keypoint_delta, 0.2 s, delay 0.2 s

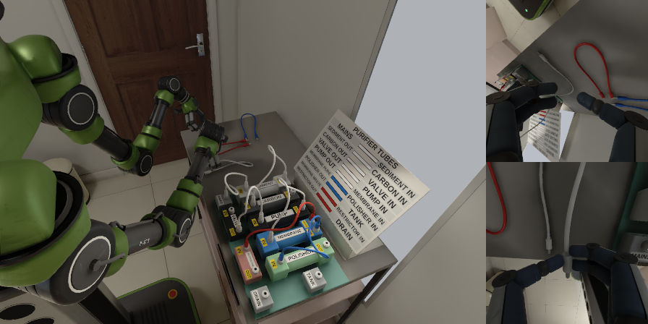R -124 816 821, 7 100 3, 50 -1 -87, 6, tips 0 -12 127, 12 11 130, -12 12 130. L -184 770 1004, 42 80 -44, 34 31 89, 26, tips 0 22 129, 12 -21 130, -12 -21 131. Base. Camera 1757, 1 70 72, 100 -1 0

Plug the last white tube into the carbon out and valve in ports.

R462421488580481521586471543t500516489i500487492m500485492 L507500484499499496502501504t500500500i500500500m500500500 B500500500
